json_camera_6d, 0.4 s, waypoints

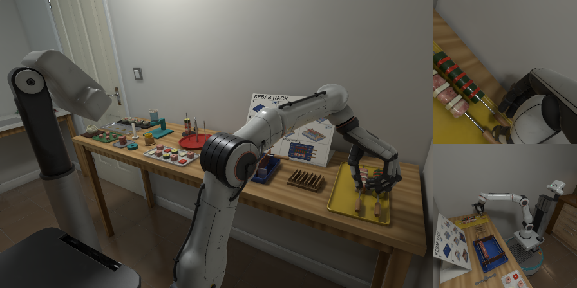R 477 127 777, 2 96 27, 92 9 -39, 29, tips 22 43 177, 30 93 178, 6 93 178, -15 62 160, -29 59 138. Base. Camera 529, -7 -92 -38
{"arm": {"position": [0.477, 0.127, 0.777], "rotation": [0.398, -0.257, 0.881, 0.917, 0.092, -0.387], "gripper": 0.029, "thumb": [0.022, 0.043, 0.177], "index": [0.030, 0.093, 0.178], "middle": [0.006, 0.093, 0.178], "ring": [-0.015, 0.062, 0.160], "little": [-0.029, 0.059, 0.138]}, "base": [0.000, 0.000, 0.000]}

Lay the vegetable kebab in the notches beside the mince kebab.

{"arm": {"position": [0.508, 0.163, 0.751], "rotation": [0.487, -0.232, 0.842, 0.874, 0.141, -0.466], "gripper": 0.029, "thumb": [0.022, 0.044, 0.176], "index": [0.030, 0.093, 0.178], "middle": [0.006, 0.093, 0.178], "ring": [-0.015, 0.061, 0.160], "little": [-0.030, 0.059, 0.138]}, "base": [0.000, 0.000, 0.000]}
